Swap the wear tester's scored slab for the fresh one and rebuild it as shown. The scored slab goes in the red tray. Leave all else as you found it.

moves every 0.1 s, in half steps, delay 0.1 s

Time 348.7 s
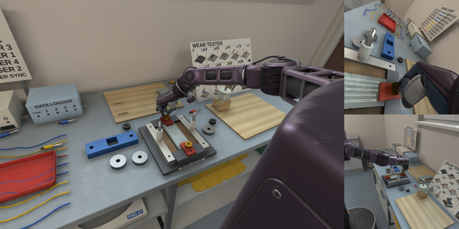C538 R500609387500600500400500503000t518537568i514543605m505537563r491534556l481532550e575544353

R539502476
R541502488i501491498
R532492500i501492498
R512476499
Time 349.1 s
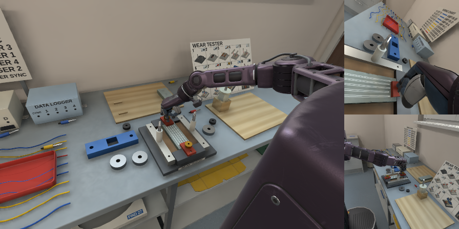C538 R506609382500600500400500503000t518537568i514540605m505537563r491534556l481532550e583541353

R494464500i500501500
R480460507
R475468513i500501500
R475478515
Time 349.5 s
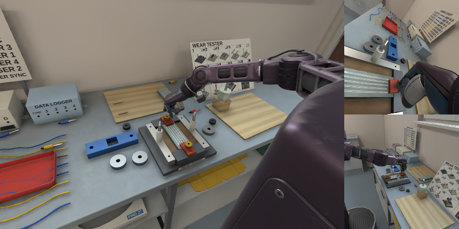C538 R507604383500600500400500503000t518537568i515538604m505537563r491534556l481532550e584539353

R483490511
R490496505i499504501
hold
hold
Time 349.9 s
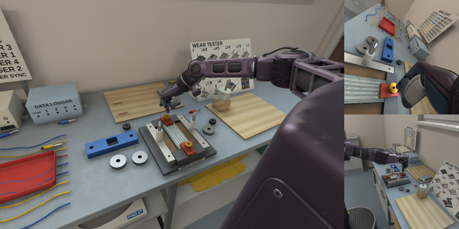C538 R503601386500600500400500503000t518537568i515538604m505537563r491534556l481532550e580538354

Ri500501501
hold
Rt500501506i499508502m500500503
Rt498493524i500524504m499504518
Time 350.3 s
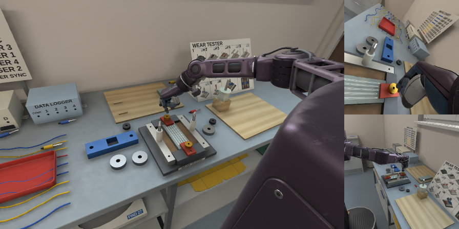C538 R503602386500600500400500503000t518537568i515540604m505537563r491534556l481532550e580538354

Rt496472535i502538502m499521535l501500500
Rt496457528i503538498m500541536
Rt497461512i502527496m501541523l501501500
Rt499476500i504514497m501533507
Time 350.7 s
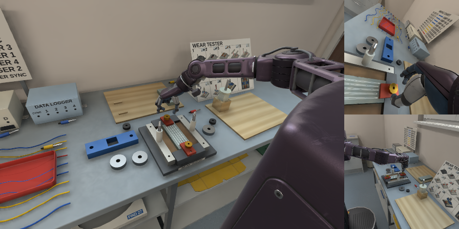C538 R503602386500600500400500503055t514505605i516580606m504565603r491534556l482532550e580538354

Rm501518501
hold
Rt500501500i501499500m500500499
R500504496t500516501i500488501m500488499
